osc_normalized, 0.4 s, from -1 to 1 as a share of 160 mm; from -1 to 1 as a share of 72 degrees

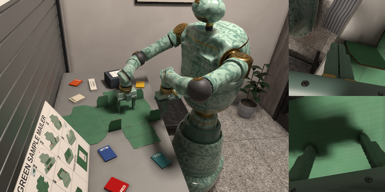R 519 -66 15, 0 4 -100, -100 -2 0, 75. L 351 76 60, -1 -1 -100, 100 4 -1, 0. Base. Camera 887 953 790, -36 -76 -53, -92 40 5

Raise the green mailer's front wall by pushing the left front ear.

[0.000, 0.000, 0.000, 0.000, 0.000, 0.000, -0.37, 0.009, 0.012, -0.004, 0.003, -0.002, -0.016, 0.91, 0.000, 0.000, 0.000]
